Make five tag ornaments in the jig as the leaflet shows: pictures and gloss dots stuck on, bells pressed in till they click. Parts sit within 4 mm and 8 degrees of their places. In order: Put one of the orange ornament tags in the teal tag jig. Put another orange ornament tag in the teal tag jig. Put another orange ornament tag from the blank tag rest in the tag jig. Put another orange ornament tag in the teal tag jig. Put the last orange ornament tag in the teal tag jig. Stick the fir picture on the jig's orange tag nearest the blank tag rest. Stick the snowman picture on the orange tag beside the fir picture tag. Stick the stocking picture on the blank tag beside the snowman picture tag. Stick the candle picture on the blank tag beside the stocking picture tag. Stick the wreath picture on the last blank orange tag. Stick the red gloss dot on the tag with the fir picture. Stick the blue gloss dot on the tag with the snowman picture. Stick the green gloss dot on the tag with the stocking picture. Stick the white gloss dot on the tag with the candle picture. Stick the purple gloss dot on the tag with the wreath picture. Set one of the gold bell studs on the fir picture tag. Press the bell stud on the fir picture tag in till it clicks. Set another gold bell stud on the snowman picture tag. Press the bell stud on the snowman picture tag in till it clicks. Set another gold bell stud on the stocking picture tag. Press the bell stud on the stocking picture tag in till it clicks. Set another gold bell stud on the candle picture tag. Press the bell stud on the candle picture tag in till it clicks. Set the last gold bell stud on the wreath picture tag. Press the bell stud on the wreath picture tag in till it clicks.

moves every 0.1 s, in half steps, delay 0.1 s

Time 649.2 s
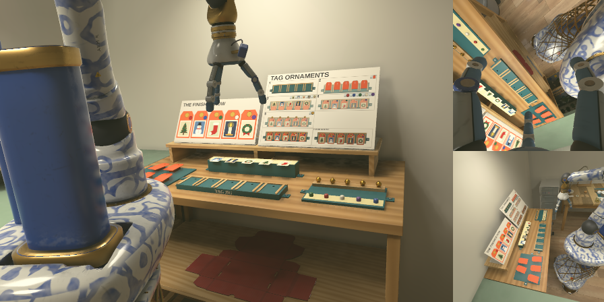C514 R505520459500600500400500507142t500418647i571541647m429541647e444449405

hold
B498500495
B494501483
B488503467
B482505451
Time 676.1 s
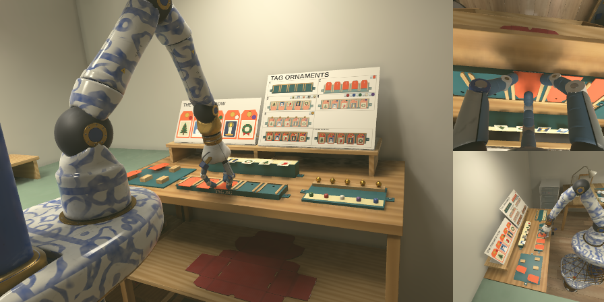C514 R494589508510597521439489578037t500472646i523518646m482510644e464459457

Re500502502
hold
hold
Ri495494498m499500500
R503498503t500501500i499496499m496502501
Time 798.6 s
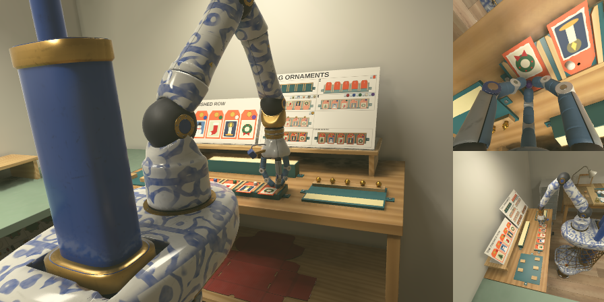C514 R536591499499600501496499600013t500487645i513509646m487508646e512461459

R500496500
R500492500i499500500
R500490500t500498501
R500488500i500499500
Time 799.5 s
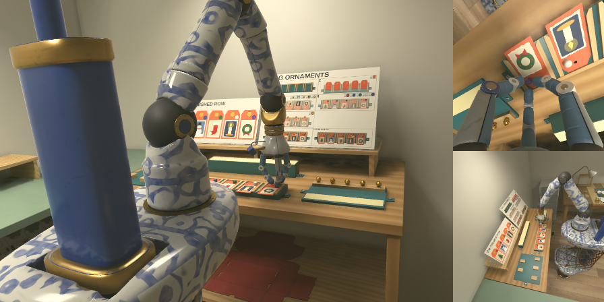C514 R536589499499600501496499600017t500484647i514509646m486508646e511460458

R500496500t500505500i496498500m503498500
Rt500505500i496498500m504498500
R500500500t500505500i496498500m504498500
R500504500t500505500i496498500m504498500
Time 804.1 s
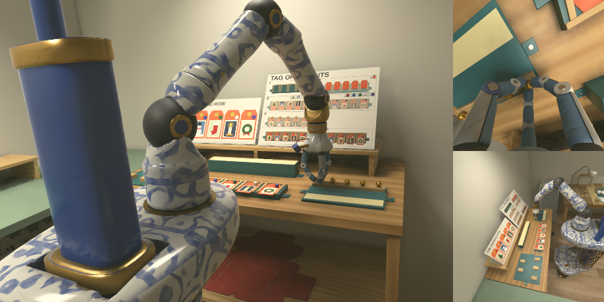C514 R570591503499600501496499600011t500486646i512507646m489506647e528474459

hold
R500482500
R496466501500498500500
R473460508500488500500
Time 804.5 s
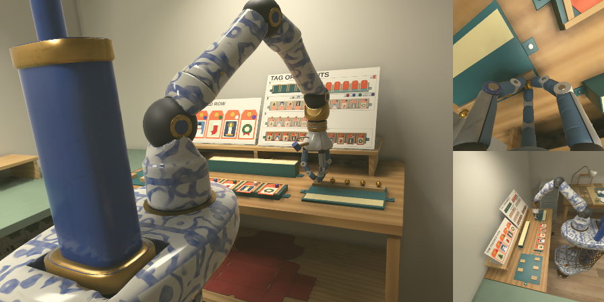C514 R569587504499600501495499600011t500486646i512507646m489506646e527472458

R446466518500476500500
R422480527500466500500
R406494530498458500500
R397500534498454500500
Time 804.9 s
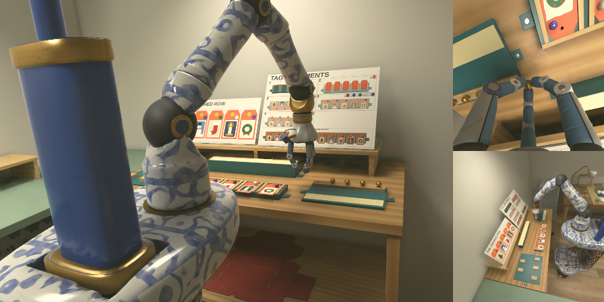C514 R554583509500600501472499596011t500486646i512507646m489506646e519466459

R395500535500454500500
R395500533500454502500
R396502532500454502500
R397502534498454500500
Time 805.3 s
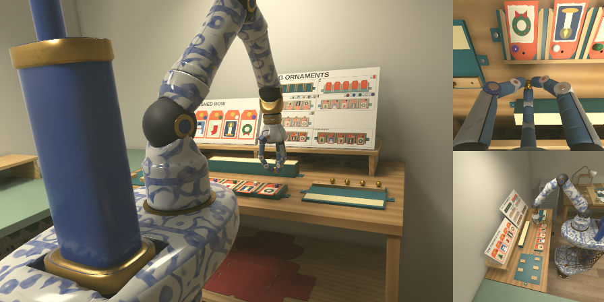C514 R532583516500600501441499581011t500486646i512507646m489506646e511462462

R395500535500456500500
R395500535500454502500
R397500534500454500500
R397502534500454500500
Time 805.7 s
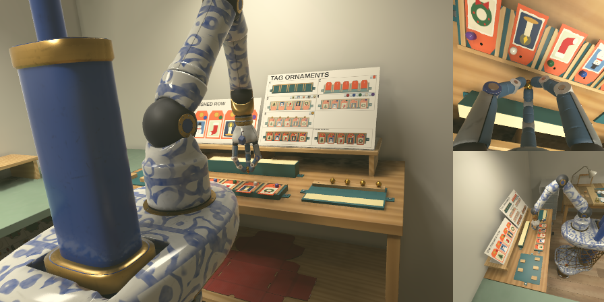C514 R509583524500600500417500556011t500486646i512507646m489506646e504462467

R395502535500454502500
R397500534500456502500
R397500534500456500500
R397502534500454500500
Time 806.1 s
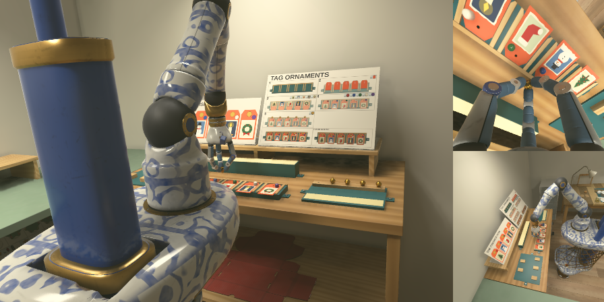C514 R486583531500600500403500525011t500486646i512507646m489506646e497464474

R401502533500456500500
R416500526500462500500
R437500520500472500500
R466500511500486502500
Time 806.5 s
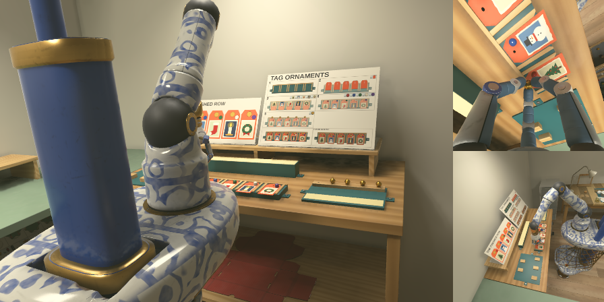C514 R468584537501600499400501498011t500486646i512507646m489506646e490467480

hold
hold
hold
R500516498
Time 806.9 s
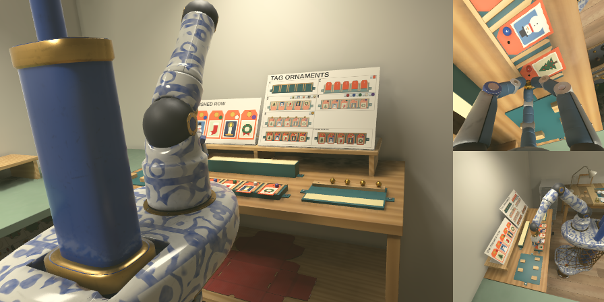C514 R467584537500600500400500496011t500486646i512507646m489506646e490468480

R499530496500500502500
R499530496
R500522498
hold
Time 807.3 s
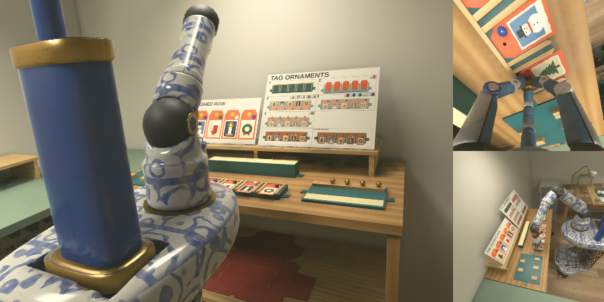C514 R467590537499600500400499496011t500486646i512507646m489506646e490470483

hold
R500500500
Rm510493494
Rt500506497i492496496m508495496
Rt500502499i497499499m503498499
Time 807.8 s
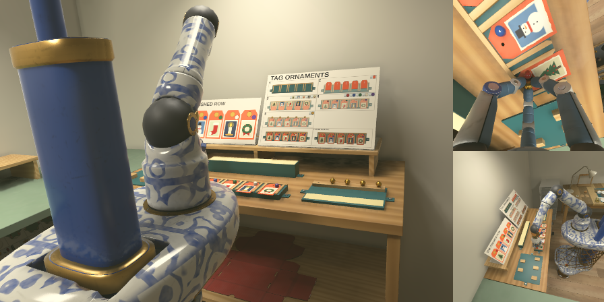C514 R467590537499600500400499496011t500486646i512507646m488506647e490471483

Rt500499500i501500500m500501500
Rt500499500i501501500m499501500
Rt500498500i501501500m499501500
Rt500498500i502501500m498501500
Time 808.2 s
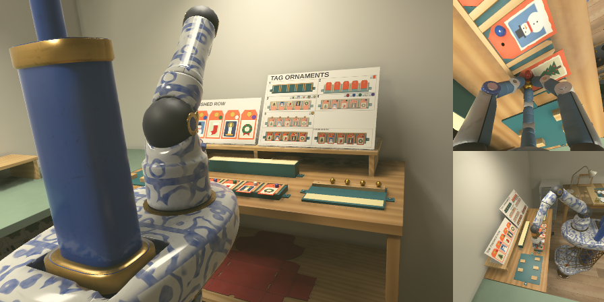C514 R467590537499600500400499496015t500484647i513508647m487507647e490471483

hold
Rm498501500
hold
R500498500t500499500
R500494500
R500490500
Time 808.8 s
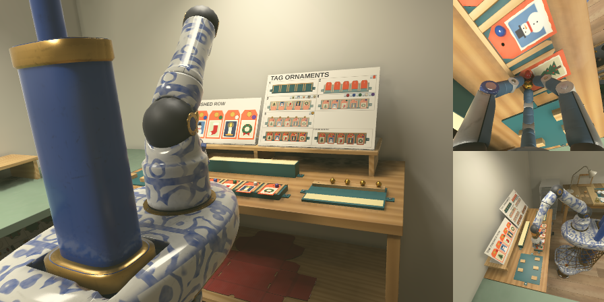C514 R467590537499600500400499496019t500482647i515508647m485509647e490470483

R500486500
hold
hold
hold
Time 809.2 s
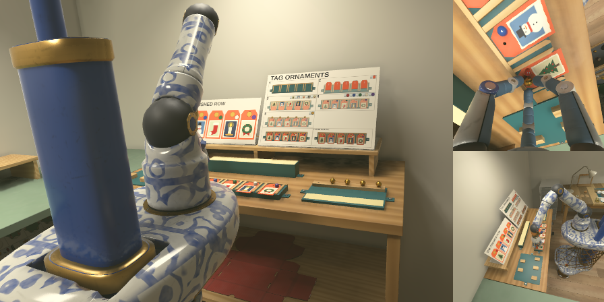C514 R467588537499600500400499496019t500482647i515508647m485509647e490469482

R502494500t500505500i495497500m506497500
R502490500
R500490500t500505500i495497500m506497499
Rt500505500i495497500m506497499
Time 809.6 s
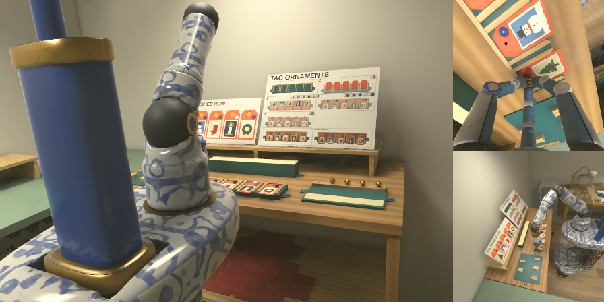C514 R467586537499600500400499496009t500487647i511506647m490506647e490469481

Rt500505500i495497500m505497500
R500502500t500505500i495497500m505497500
R500506500t500505500i495498500
R500510500t500505498i492496496m508496496
